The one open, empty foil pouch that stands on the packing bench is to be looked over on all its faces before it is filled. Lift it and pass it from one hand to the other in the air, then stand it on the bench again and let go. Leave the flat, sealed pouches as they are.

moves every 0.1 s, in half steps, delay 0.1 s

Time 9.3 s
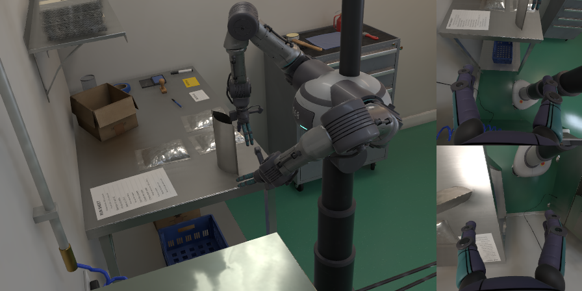C531 R505687570500600500531500405083t500450596i508549597m492549597e510589560 L510671488476564573596501529083t500550596i508451597m492451597e552606431

hold
R499500502500506500500e499502493
R497500505502516501500e496506480
R496502509504528502500
R495502511503540504500
R493504514505554504500t500503501i500498501m500498501
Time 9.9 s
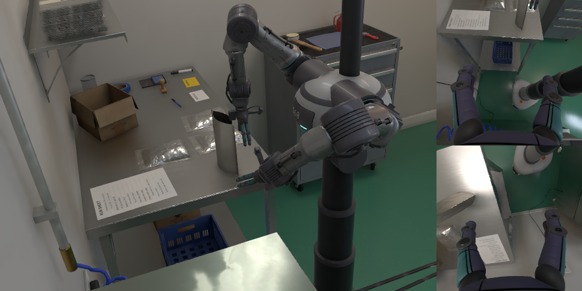C531 R504687571500600502516502401083t500450596i508549597m492549597e510590557 L510671488477564573596501529083t500550596i508451597m492451597e552606431

R493504519505566504500t500505502i500496501m500496501
R492504521505574507500t500501500i500499500m500499500
R491504522505580509500t500503501i500498501m500498501
R491506524504582511500t500499499i500501499m500501499
R491504524505582513500t500501500i500499500m500499500
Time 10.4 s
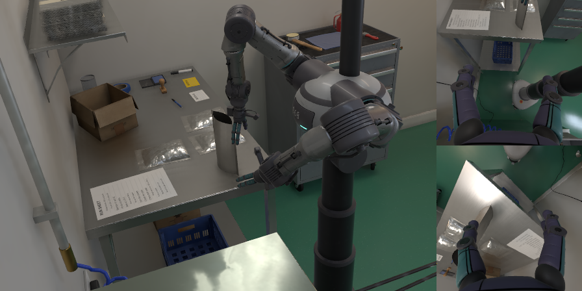C531 R502688577496600507451504413082t500454597i508547598m492547598e508591560 L510671488477564573596501529083t500550596i508451597m492451597e552606431

R491504524505580513500t500502501i500498501m500498501
R491504522504580515500t500500499i500500499m500500499
R493504523503580517500t500503501i500498501m500498501
R493502523503580517500t500498499i500501499m500501499
R493502523502580519500t500500499
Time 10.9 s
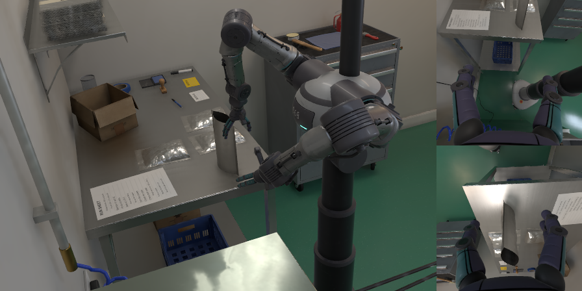C531 R499689583491598516404496471079t500455597i508545598m492545598e506594560 L510671488477564573596501529083t500550596i508451597m492451597e552606431

R495502524501580521500t500503500i500498500m500498500
R495502524500580522500t500500499i500500499m500500499
R495502524501580525500t500500499
R496500522500578527500t500503501i500498501m500498501
R496500522500576529500t500501500i500499500m500499500
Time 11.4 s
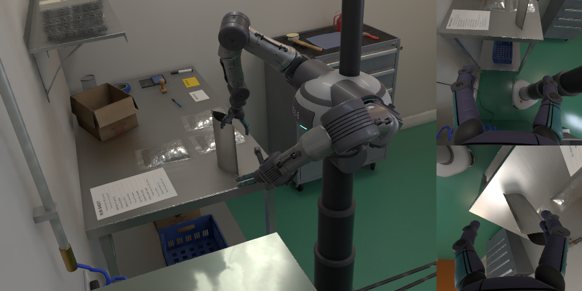C531 R497690590486596526413476544078t500456596i508545597m492545597e504596561 L510671488477564573596501529083t500550596i508451597m492451597e552606431

R498500523499576530500e495508502
R498498523498576532500t500503500i500497500m500497500e494508504
R498496523497576534500t500500499i500500499m500500499
R498496523498576537500t500499500i500500499m500500499
R499498524497574539500t500503501i500497501m500497501
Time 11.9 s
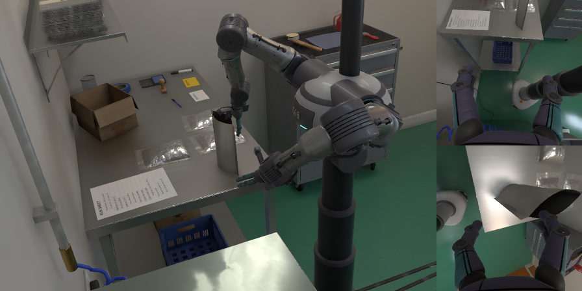C531 R496690596480591536474460588073t500458596i508542597m492542597e503598563 L510671488477564573596501529083t500550596i508451597m492451597e552606431

R500496522496572540500t500501500i500498500m500498500
R500494522493572543500
R500494522492570545500t500503500i500497500m500497500
R500494522494566544500t500501500i500499500m500499500
R501494521494562544500t500503500i500497500m500497500
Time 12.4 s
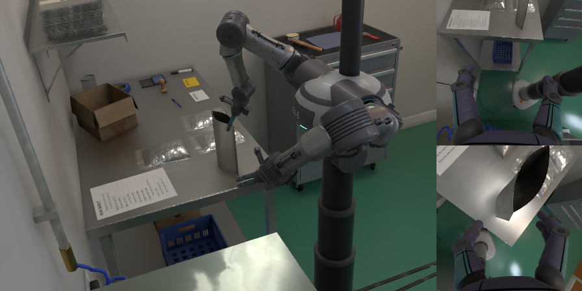C531 R496688603473584547549470582068t500460597i508539597m492539597e503598571 L510671488477564573596501529083t500550596i508451597m492451597e552606431

R501494516493556541500t500499500i500499500m500499500e509502536
R502494514493546537500t500501500i500499500m500499500e509502531
R503494512495534529500t500503500i500497500m500497500e508502529
R502494510497524521500t500501500i500499500m500499500e507500523
R500498504498514513500t500499499i500501500m500501500e505500513
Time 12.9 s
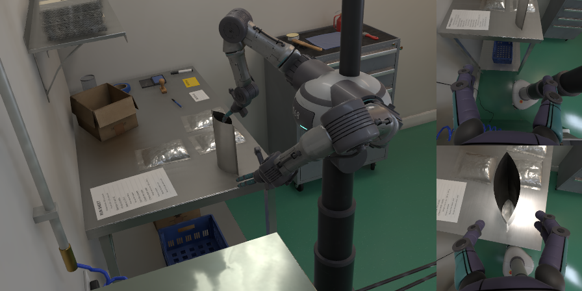C531 R496687607469577555585497552063t500463597i508537597m492537597e505598581 L510671488477564573596501529083t500550596i508451597m492451597e552606431

hold
hold
hold
R500502500t500501500
R496512503502500501500
R493526505505500503500t500505501i500497500m500497500
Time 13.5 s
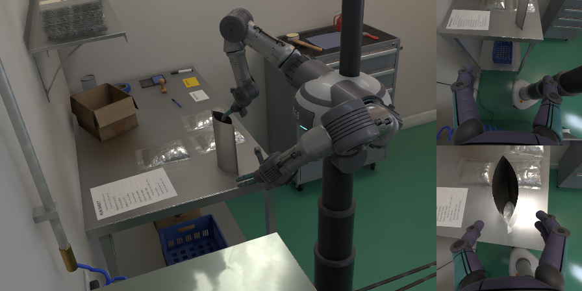C531 R496687607468576556587500549066t500461596i508538597m492538597e506599583 L510671488476564573596501529083t500550596i508451597m492451597e552606431

R487540514509500504500t500501500i500499500m500499500
R482548523511500505500t500504500i500496500m500496500
R481548531507500503500i500496500m500496500
R483542532i500496500m500496500
R488530525t500502500i500496500m500496500
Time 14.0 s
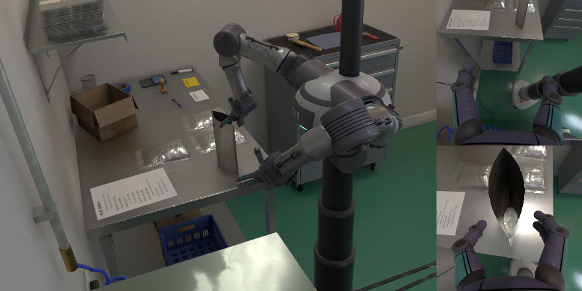C531 R492697612466571561587500549058t500465596i508535597m492535597e500611586 L510671488477564573596501529083t500550596i508451597m492451597e552606431

R491520518t500502500i500496500m500496500
R496510509t500502500i500496500m500496500
Rt500503500i500497500m500497500
R500500500t500503500
Rt500501500
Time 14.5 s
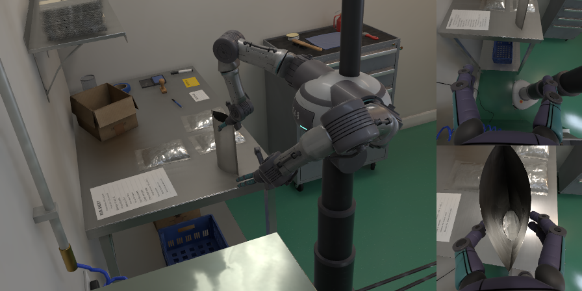C531 R490702616466571561587500549049t500469596i508529597m492529597e499616589 L510671488476564573596501529083t500550596i508451597m492451597e552606431

Rt500503500i500496500m500496500
Rt500501500i500497500m500497500
Rt500504500i500495500m500495500
Rt500505500i500495500m500495500
Ri500495500m500495500
Rt500505500i500495500m500495500
Rt500505500i500495500m500495500
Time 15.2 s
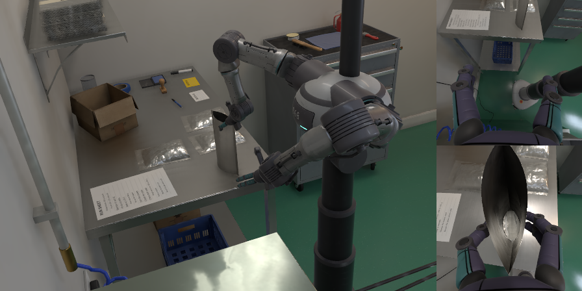C531 R490702616466571561587500549038t500474596i508524597m492524597e499616589 L510671488477564573596501529083t500550596i508451597m492451597e552606431

Rt500505500i500495500m500495500
Rt500505500i500495500m500495500
Rt500505500i500494500m500494500
Rt500505500i500494500m500494500
Rt500505500i500494500m500494500
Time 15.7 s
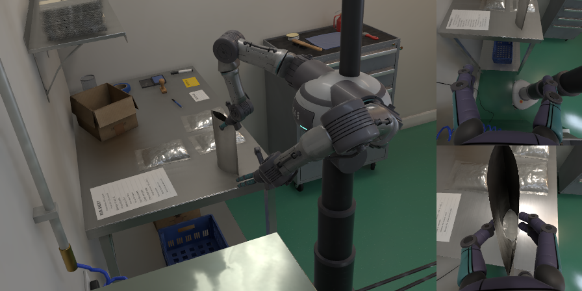C531 R490702616466571561587500549023t500482596i508516597m492516597e499616589 L510671488477564573596501529083t500550596i508451597m492451597e552606431

Rt500505500i500494500m500494500
Rt500505500i500494500m500494500
Rt500505500
Rt500505500
Rt500504498i500496498m500496498
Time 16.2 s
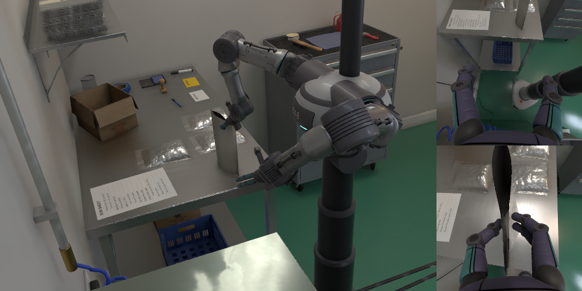C531 R490702616466571561587500549009t500488596i508508597m492508597e499616589 L510671488477564573596501529083t500550596i508451597m492451597e552606431

Rt500504498i500495498m500495498
hold
hold
hold
hold
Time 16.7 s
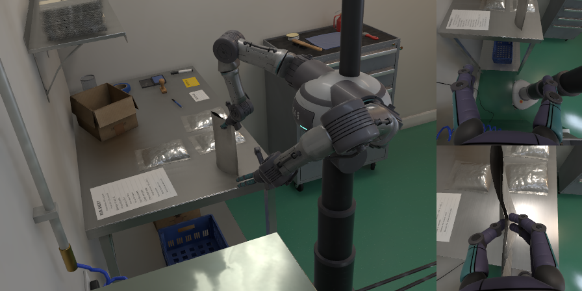C531 R490702616466571561587500549001t500492595i508504596m492504596e499616589 L510671488477564573596501529083t500550596i508451597m492451597e552606431

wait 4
R498486499 L500498504t500498501i500501501m500501501
R496472498 L499496506502500501500t500498500i500502500m500502500
R495462497500494500500 L498496508t500495501i500504501m500504501
R492458498502486501500 L495496511502502501500t500500499i500501500m500501500
R488458497500476500500t500503499 L494496513503502499500t500498500i500501500m500501500
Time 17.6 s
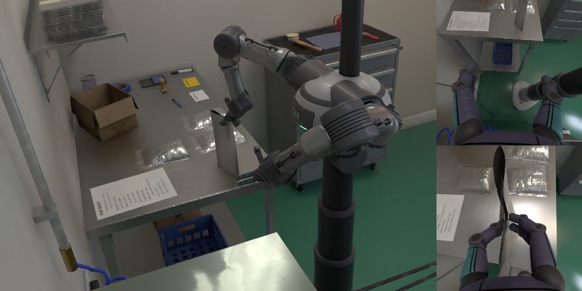C531 R489697616465571561586500550001t500492595i508504596m492504596e501611588 L510671489476563574596501529083t500547597i508453597m492453597e551606431

R487460496500468500500 L495496515504502500500t500497501i500503501m500503501
R485464495499464502500 L494494517t500499500i500499500m500499500
R483468494499464502500 L494494517504502502500t500496501i500502501m500502501
R483470494499464502500 L493492519506502501500t500501499i500499499m500499499
R481472493499464502500e522476509 L490492520506502501500t500499500
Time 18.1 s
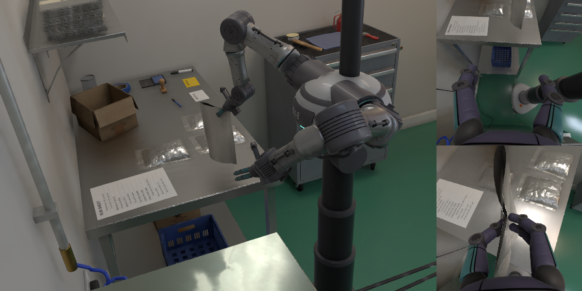C531 R485687614449571548569500573001t500492595i508504596m492504596e507601589 L508670493478561576596501528080t500545597i508454598m492454598e549607433

R481474493500462500500 L490492522506502501500t500497500i500501500m500501500
R481476493502462501500 L489490523508502502500t500500499i500501499m500501499
R482478491499464502500 L488490525508504502500t500499500i500501500m500501500
R481480489499464502500 L487490527508504502500t500497501i500503501m500503501
R481480489499462502500e523488511 L488488530510504503500t500501500i500501500m500501500
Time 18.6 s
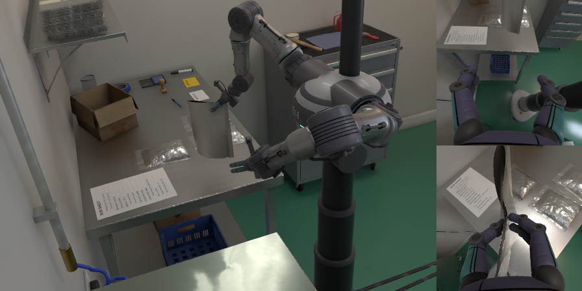C531 R480680612435570528540501592000t500492595i508504596m492504596e514595593 L505667500479555581597500525076t500543596i508456597m492456597e545609434

R483480490499462502500e519490507 L486488529513504502500t500498500i500502500m500502500
R483482490500464500500e517492506 L486488529513504502500t500502499i500499499m500499499
R481482489500464500500e514494507 L486488529511504501500t500500499i500502499m500502499
R484482488499462502500e511496505 L486488529510504503500t500497500i500502500m500502500
R485482486499462502500e507496503 L486490529512504503500t500500499i500500499m500500499
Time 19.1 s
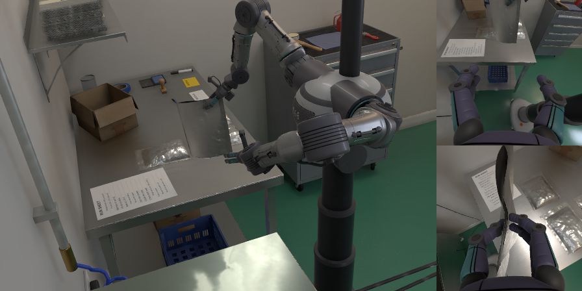C531 R475675609429570503506502600001t500492595i508504596m492504596e520593595 L501664508481546587598499521074t500542596i508457597m492457597e540613436

R485482486499462502500e501498498 L487490527513506502500t500499500i500501500m500501500
R485482484499462502500e493498492 L487488527511506501500t500497501i500504501m500504501
R488484483500464500500e485500484 L486488529511504501500t500499500i500502500m500502500
R488484483502464501500e481502480 L488490530512504503500t500497500i500503500m500503500
R491482482500462500500e483502485 L487490527512504503500t500497500i500503500m500503500
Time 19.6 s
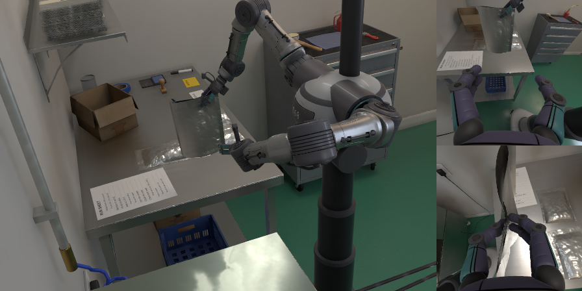C531 R471671604431569478472502596000t500492595i508504596m492504596e519592594 L497661516485537592599499517067t500539597i508461597m492461597e536618439

R493482481499462502500 L486490529511504501500t500499500i500501500m500501500
R494482480499462502500 L488490530511504501500t500497500i500503500m500503500
R496482480499464502500 L490490531513504502500t500501500i500500499m500500499
R499480479500464500500 L488492530510504503500t500499500i500502500m500502500
R501482479500462500500 L488492530510504503500t500501500i500499500m500499500
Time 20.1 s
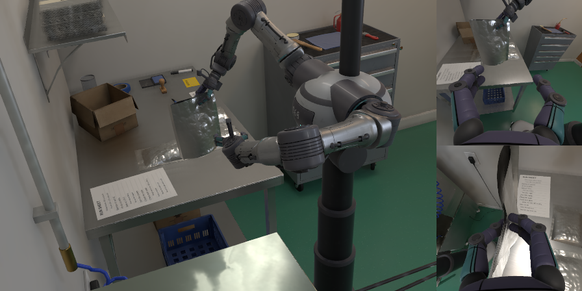C531 R469666599442568456441502580000t500492595i508504596m492504596e516593591 L494658524488526596599499513062t500537596i508464597m492464597e531623444

R505482480499462502500 L490492531511504501500i500500501m500500501
R509482482499464502500 L491492529509504500500t500499500i500501500m500501500
R511482481500464500500 L491494527508504502500t500496500i500504500m500504500
R514482480500464500500e501500498 L492496525508504502500t500499500i500500499m500500499
R519484480499462502500e504498502 L494496522506502501500t500499500i500501500m500501500
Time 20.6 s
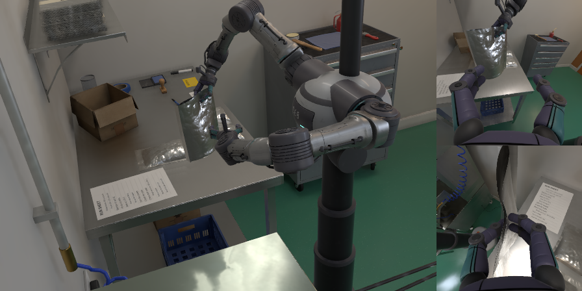C531 R471661593460568438417501555000t500492595i508504596m492504596e514593589 L491656532492518598600499509060t500536596i508465597m492465597e527627449

R520484481499462502500e503498499 L497496521504502502500t500496500i500503500m500503500
R524484483499464502500 L497498521504502502500t500500499i500501500m500501500
R527486486499464502500 L498500519504502500500t500497500i500504500m500504500
R530488488500464500500 L497500516504500500500t500501500i500500499m500500499
R532490489500464500500 L498498514504500502500i500501500m500501500
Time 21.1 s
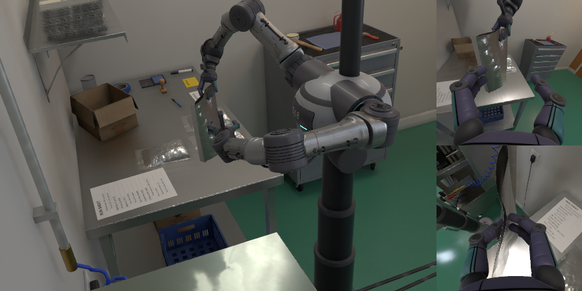C531 R477657588483567428403500523000t500492595i508504596m492504596e515593589 L489656537494513599600500507055t500534596i508467597m492467597e525630454

R531492491499470502500e491498482 L498500513t500500499
R529496494499474502500e486500478 L500500509502502501500t500499500
R524498496500480500500e492500485 L501500507
R519498498500486500500 L501500507
hold
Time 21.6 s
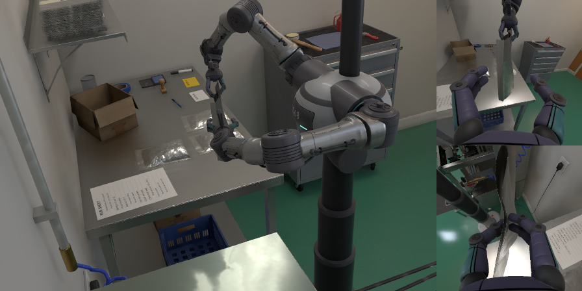C531 R485655586502567426400500497000t500492595i508504596m492504596e513592585 L489656540494511599600500506054t500533596i508468597m492468597e524632457

R504500500
hold
hold
hold
hold
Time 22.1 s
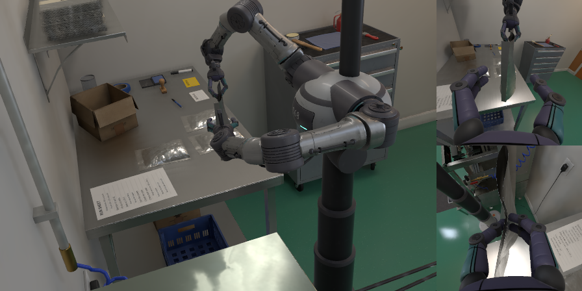C531 R486655586504567426400500494000t500492595i508504596m492503596e513592585 L489656541494511599600500506053t500533596i508468597m492468597e523632457

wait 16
L501500503
L499498515t500499500i500502500m500502500
L496498531498500499500t500495500i500505500m500505500
L495500551495502497500t500498500i500502500m500502500
L496502564492502498500t500496500i500503500m500503500
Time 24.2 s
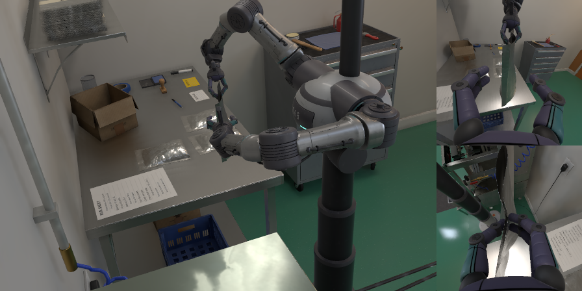C531 R486655586504567426400500494000t500492595i508504596m492503596e513592585 L488656546495512599600500505049t500530596i508471597m492471597e523632460

L496506567t500501500i500500501m500500501
L497508561t500502500i500501500m500501500
L500506547t500497500i500505500m500505500
L500504531t500499500i500501500m500501500
L501502516t500497500i500502500m500502500
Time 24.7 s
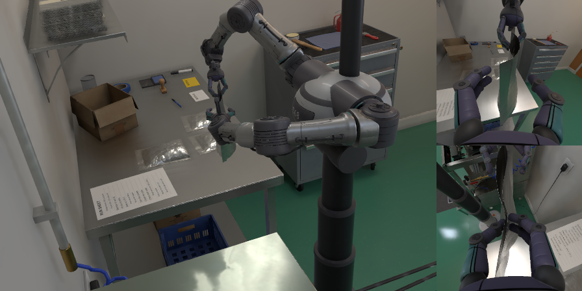C531 R486656586504567426400500494000t500492595i508504596m492503596e513592585 L487657561495515599600500505044t500529596i508473597m492473597e520633475

Lt500500499i500498500m500498500
hold
Lt500499500i500502500m500502500
Lt500495501i500505500m500505500
hold
Lt500495500i500505500m500505500
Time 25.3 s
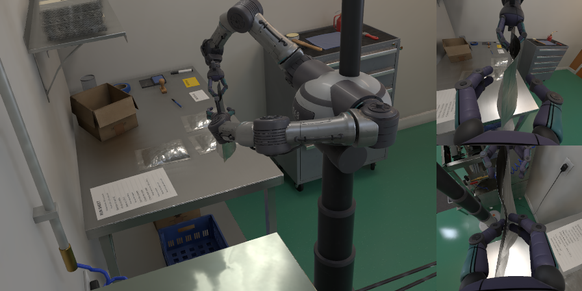C531 R486656586504567426400500494000t500493595i508504596m492503596e513592585 L487657562495515599600500505039t500526596i508475597m492475597e520633477

Lt500495500i500505500m500505500
Lt500494500i500505500m500505500
Lt500494500i500506500m500506500
Lt500494500i500506500m500506500
Lt500494500i500506500m500506500
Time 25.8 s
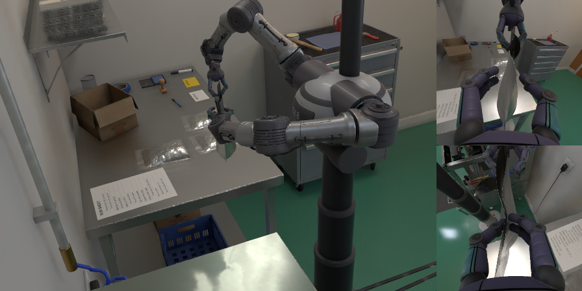C531 R486656586504567426400500494000t500493595i508504596m492503596e513592585 L487657562495515599600500505024t500518596i508483597m492483597e520633477

Lt500494500i500506500m500506500
Lt500494500i500506500m500506500
Lt500494500i500506500m500506500
Lt500494500i500506500m500506500
Lt500494500i500506500m500506500
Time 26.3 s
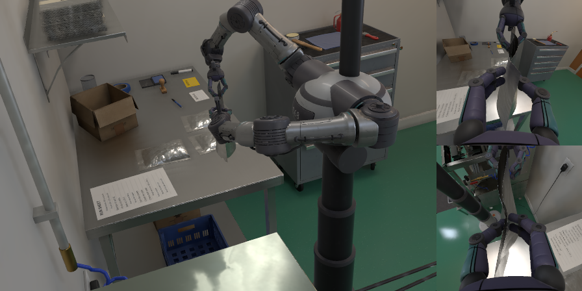C531 R486656586504567426400500494000t500493595i508504596m492503596e513592585 L487657562495515599600500505007t500509596i508491597m492491597e520633477

Lt500494500i500506500m500506500
Lt500494499i500506499m500506499
Lt500493499i500507499m500507499
Lt500494499i500508499m500508499
Lt500492496i500507497m500506497
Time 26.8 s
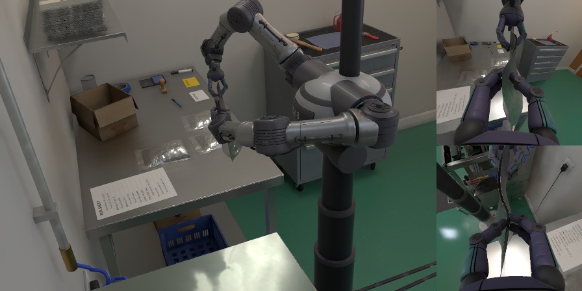C531 R486656586504567426400500494000t500493595i508504596m492503596e513592585 L487657562495515599600500505000t500505598i508495599m492496598e520633477

Lt500489495i500509496m500509496
Li500510496
Li500510496
hold
hold
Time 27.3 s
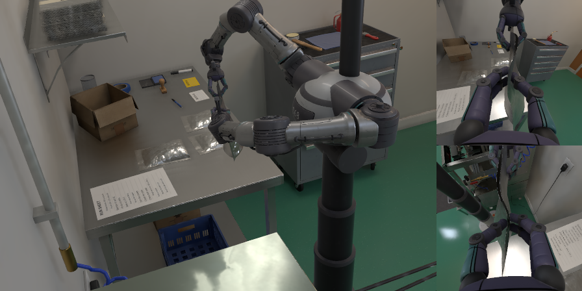C531 R486656586504567426400500494000t500493595i508504596m492503596e513592585 L487657562495515599600500505000t500505598i508495599m492498598e520633477

hold
hold
hold
hold
hold
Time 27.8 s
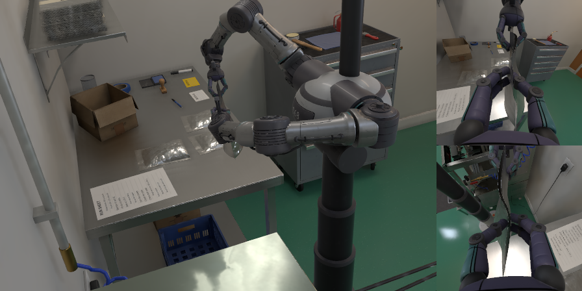C531 R486656586504567426400500494000t500493595i508504596m492503596e513592585 L487657562495515599600500505000t500505598i508495599m492498598e520633477

hold
hold
hold
hold
hold
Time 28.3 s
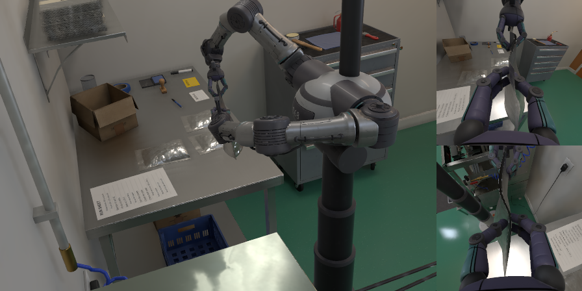C531 R486656586504567426400500494000t500493595i508504596m492503596e513592585 L487657562495515599600500505000t500505598i508496599m492498598e520633477

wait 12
Lt500489495
hold
hold
hold
hold
hold
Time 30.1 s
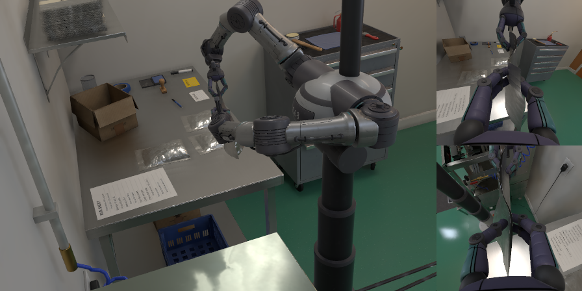C531 R486655586504567426400500494000t500493595i508504596m492503596e513592585 L487657562495515599600500505000t500505598i508497599m492498598e520633477

hold
hold
hold
hold
hold
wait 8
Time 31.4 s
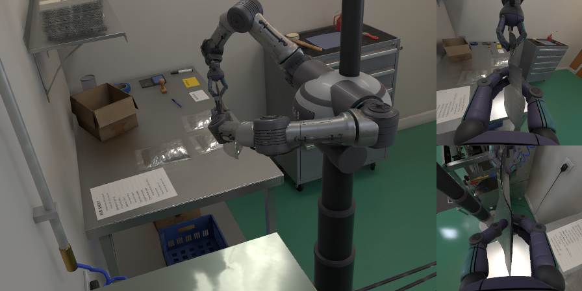C531 R486655586504567426400500494000t500493595i508504596m492503596e513592585 L487657562495515599600500505000t500505598i508497599m492498598e520633477

hold
hold
hold
hold
hold
hold
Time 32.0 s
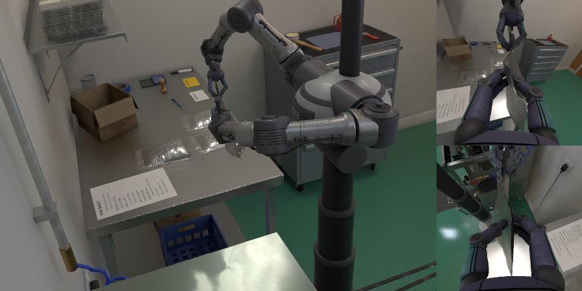C531 R486655586504567426400500494000t500493595i508504596m492503596e513592585 L487657562495515599600500505000t500505598i508497598m492499597e520633477

hold
hold
hold
hold
hold
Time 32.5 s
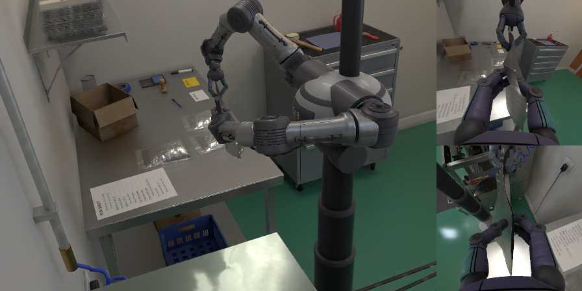C531 R486655586504567426400500494000t500493595i508504596m492503596e513592585 L487657562495515599600500505000t500505598i508497599m492499597e520633477

Rt500499500i500501500m500502500
Rt500493501i500508501m500509501
Rt500488501i500514501m500515501
Rt500488501i500514501m500514501
Ri500509500
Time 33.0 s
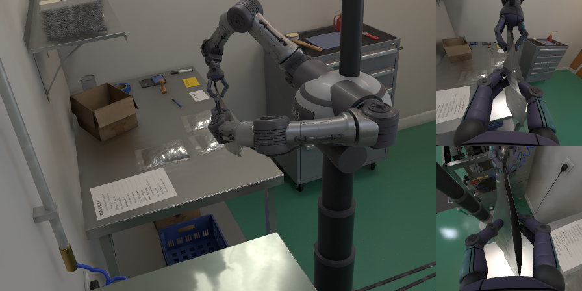C531 R486656586504567426400500494017t500485596i508513597m492513597e513592585 L487657562495515599600500505000t500504598i508497599m492499597e520633477

hold
hold
R500498500
R500490509t500497500i500504500m500504500
R500480522t500499500i500501500m500501500
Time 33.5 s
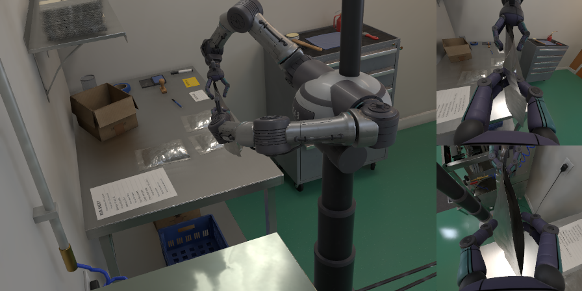C531 R486655586504567426400500494029t500479596i508519597m492520597e513592585 L487657562495515599600500505000t500504598i508496599m492499597e520633477

R501466538t500497500i500504500m500504500
R503456553t500499500i500501500m500501500
R513452566501506498500t500496500i500504500m500504500
R526452579503512499500t500499500i500501500m500501500
R542460583504522500500t500496500i500504500m500504500 L502496505500498500500
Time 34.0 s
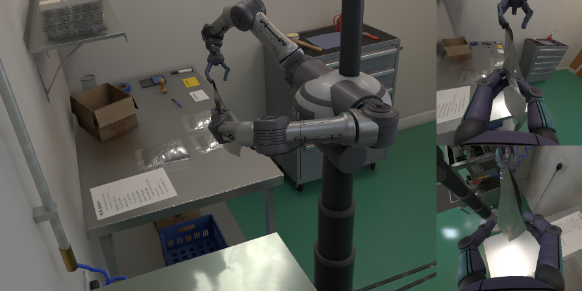C531 R488645600502568426400500497037t500476596i508523597m492523597e515592590 L487657562495515599600500505000t500504598i508496599m492499597e520633477

R554472582505530498500t500499500i500501500m500501500e526498528 L505494513502494501500
R564484575505534498500t500496500i500504500m500504500e522500524 L508492524505490503500
R566494570507536499500t500499500i500501500m500501500e518504522 L509492531508486502500
R563498559507530499500t500496500i500504500m500504500 L512490535511480501500
R556500549505524498500t500499500i500501500m500501500 L513488537512478503500
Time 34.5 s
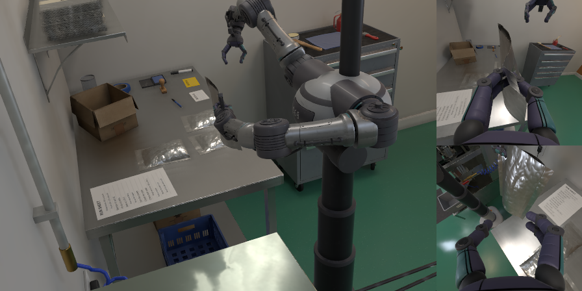C531 R503640621482572433403500526042t500473596i508526597m492526597e522593597 L489656568486510599599500514000t500504598i508496599m492499597e520637478

R544502537504516500500t500496500i500504500m500504500e513510519 L511490537512478503500
R532504526503510499500t500494500i500507500m500507500 L510492534510482503500
R517502515t500490500i500510500m500510500 L508494526508486502500
R505500504500502500500 L506494520506490501500
L504498511
